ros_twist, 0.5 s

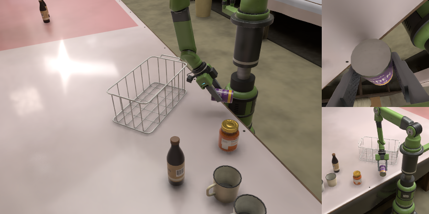R 184 105 81, -49 32 -81, -59 -81 3, 53. Camera 705 900 723, -24 -77 -59, -94 34 -6

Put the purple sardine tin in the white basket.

twist: {linear: {x: 0.039, y: -0.051, z: 0.157}, angular: {x: -0.50, y: -0.02, z: -0.41}}
gripper: {position: 0.043}
